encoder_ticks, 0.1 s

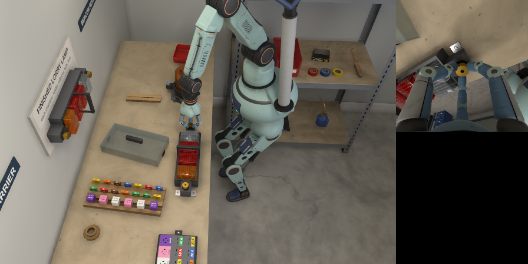R joints -25 22 127 -9 23 -162, 326 163 71, 1 0 -100, -96 -27 -1, 20, tips 0 -17 146, 17 9 147, -15 9 146. Torso joints 271. Base. Camera 539 1276 1323, -14 -64 -76, -98 22 0
1762,2296,3498,1945,2314,202,20,0,-17,146,17,9,147,-15,9,146,271,0,0,2048

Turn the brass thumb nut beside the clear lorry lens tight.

1761,2296,3497,1941,2316,513,5,0,-7,141,2,1,139,-3,1,139,271,0,0,2048
